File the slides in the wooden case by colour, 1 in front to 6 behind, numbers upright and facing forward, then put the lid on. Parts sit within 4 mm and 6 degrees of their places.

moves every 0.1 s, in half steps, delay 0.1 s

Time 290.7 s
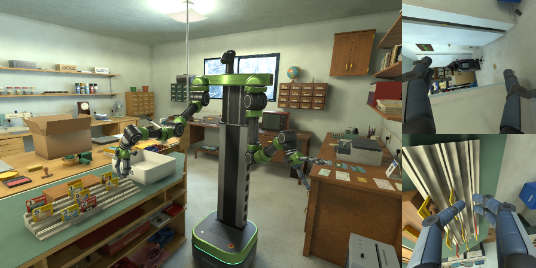C513 R396618516494597477582491443013t500485646i512514647m488515647e459570592 L633600478531531410490595529126t500575645i512426647m488426647e594617589

hold
hold
B506501500
B516502500
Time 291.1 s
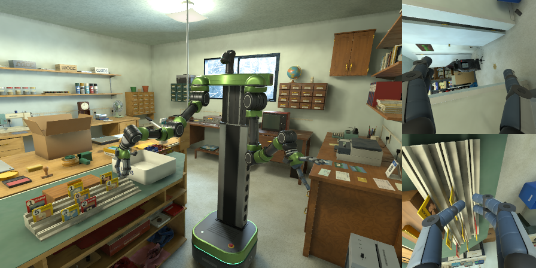C513 R396618516494597477582491443013t500485646i512514647m488515647e458570592 L633600478531531410490595529126t500575645i512426647m488426647e594617588

B527503500
B537504500
B545505500
B551505500
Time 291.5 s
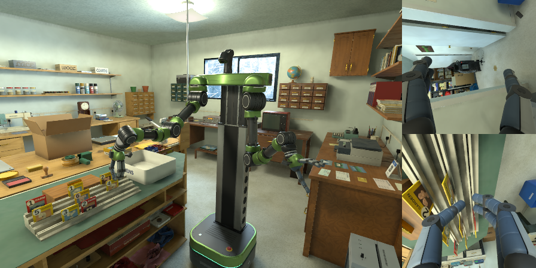C513 R389618503494597477582491443013t500485646i512514647m488515647e451569579 L626600465531531410490595529126t500575645i512426647m488426647e587617576

B553505500
B552505500
B549506500
B543505500
